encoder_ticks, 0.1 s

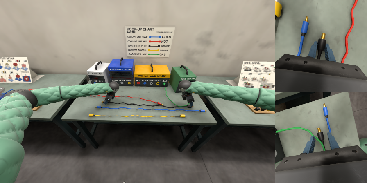R joints 80 57 -100 108 -119 99 -37, 720 -424 867, 0 -50 -86, -100 -1 0, 42. L joints 71 47 -92 102 -122 103 -31, 742 332 817, -2 49 -87, 100 3 -1, 26. Torso joints 704. Base. Head 3 40. Camera 149 3 1471, 76 4 -65, 5 -100 0
2959,2698,916,3273,688,3173,1629,42,2857,2587,1000,3211,664,3216,1690,26,704,0,0,2048,2081,2506

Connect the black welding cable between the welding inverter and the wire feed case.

2959,2698,916,3273,688,3173,1629,42,2857,2587,1000,3211,664,3216,1690,0,704,0,0,2048,2081,2506
